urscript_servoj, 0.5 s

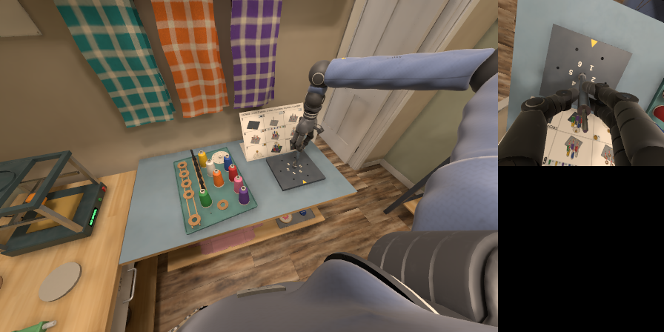R joints 112 64 -121 106 -77 6 26, 689 -507 187, 0 0 -100, -25 97 0, 4, tips 0 -14 177, 15 11 178, -15 14 177. Torso joints 779. Base. Camera 132 -35 764, 65 -21 -73, -31 -95 0
servoj([1.9566, 1.1135, -2.1068, 1.8559, -1.3507, 0.0989, 0.4583])
rq_move(249)
set_thumb([0.000, -0.014, 0.177])
set_index([0.015, 0.011, 0.178])
set_middle([-0.015, 0.014, 0.177])
set_torso([0.779])
set_base([0.000, 0.000, 0.0000])

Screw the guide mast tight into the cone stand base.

servoj([1.9269, 1.1232, -2.0617, 1.8567, -1.3686, 0.0981, 1.3898])
rq_move(255)
set_thumb([0.000, -0.005, 0.173])
set_index([0.015, 0.007, 0.176])
set_middle([-0.015, 0.008, 0.175])
set_torso([0.778])
set_base([0.000, 0.000, 0.0001])
